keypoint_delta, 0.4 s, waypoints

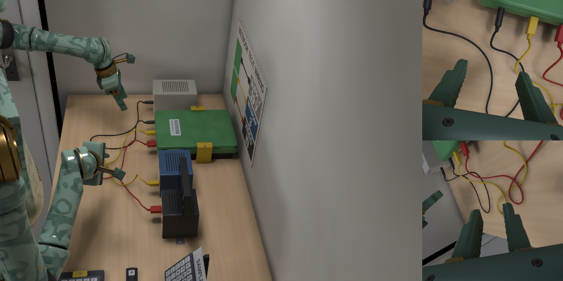R -223 901 966, 13 64 76, -2 76 -64, 26. L -219 926 1302, 36 93 5, 14 0 -99, 60. Base. Camera 1064, 5 64 77, 100 -8 0

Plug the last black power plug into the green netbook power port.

R500500500 L497497499 B500500500
